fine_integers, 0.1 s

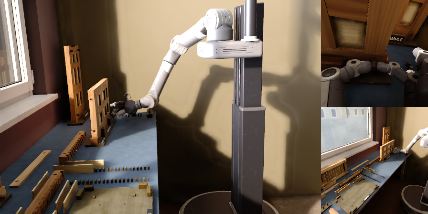R 693 -352 61, 95 -11 -29, -7 -99 12, 8, tips 0 -18 156, 30 95 176, 0 14 159, -30 95 176. Base. Camera 423 1704 529, -2 -98 -21, -100 3 -4
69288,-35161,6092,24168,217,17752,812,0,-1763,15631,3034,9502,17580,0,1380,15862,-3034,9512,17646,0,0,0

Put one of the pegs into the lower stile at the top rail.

68993,-35074,6075,24174,228,17747,0,0,-1863,15631,3034,9513,17571,0,1280,15862,-3034,9501,17654,29,0,8
